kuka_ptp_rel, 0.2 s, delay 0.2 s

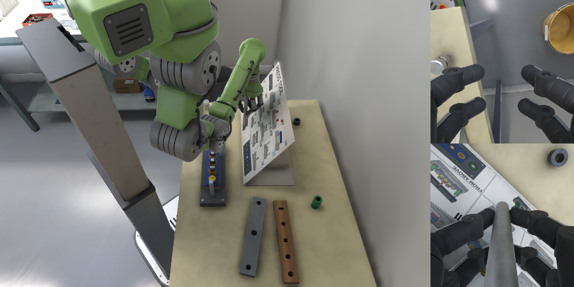R joints -23 -25 60 79 117 151 46, 402 -64 169, 0 0 -100, -6 100 0, 9, tips 18 -12 147, 18 13 147, -18 6 144, -18 -6 144. L joints 12 -8 37 87 113 156 -38, 451 278 150, 0 0 -100, 75 66 0, 33, tips 19 25 147, 18 -24 146, -18 -24 147, -18 24 146. Torso joints 832. Base. Camera -167 -625 927, 37 52 -77, 78 -63 -5

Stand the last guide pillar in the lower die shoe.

R: PTP_REL {A1 -4.07, A2 -3.40, A3 -4.24, A4 5.32, A5 4.04, A6 -5.09, A7 -0.73}
R: GRIP(0.0)
L: GRIP(32.9)
